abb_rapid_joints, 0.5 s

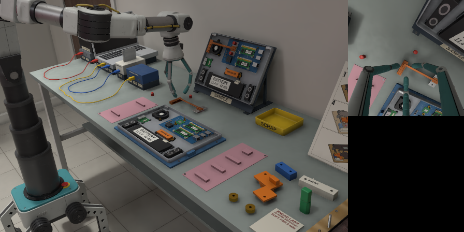R joints 73 66 -83 78 -98 78 -81, 543 -456 44, 2 -5 -100, 5 -100 5, 41, tips 0 -28 200, 23 13 199, -23 13 199. Torso joints 427. Base. Camera -231 -1670 680, 46 76 -46, 83 -56 -8
MoveAbsJ [72.6,66.2,-83.4,78.0,-98.5,78.2,-80.6], vmax, fine, tool0;
g_MoveTo 41.0;
Set_thumb [0.0,-27.6,199.7];
Set_index [23.3,13.2,199.1];
Set_middle [-22.8,13.4,199.0];
Set_torso [427.4];
Set_base [0.0,0.0,0.0];

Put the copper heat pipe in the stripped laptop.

MoveAbsJ [71.9,65.0,-83.0,74.6,-95.7,78.4,-83.4], vmax, fine, tool0;
g_MoveTo 42.3;
Set_thumb [0.0,-27.2,199.6];
Set_index [24.4,13.9,199.2];
Set_middle [-23.6,14.1,199.0];
Set_base [0.1,0.2,0.0];
